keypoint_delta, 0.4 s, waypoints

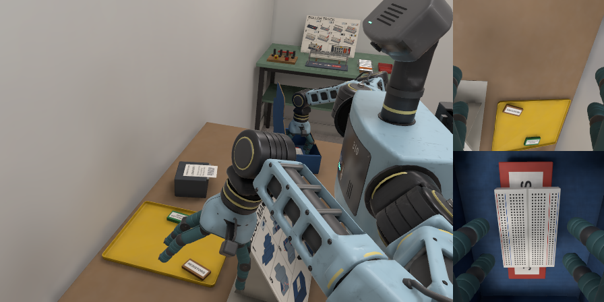R 316 748 1366, 0 100 0, -100 0 -2, 66, tips 19 -41 131, 19 41 131, -19 41 131, -19 -40 131. L -16 465 457, -35 94 2, -93 -35 8, 112, tips 18 66 131, 19 -65 131, -19 -66 131, -19 66 131. Base. Camera 795, 2 49 87, 100 -4 0

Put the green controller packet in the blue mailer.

R512393487495500491504499491t500501500i500499501m500500500r500499500 L500500500t500500500i500500500m500500500r500500500 B500500500
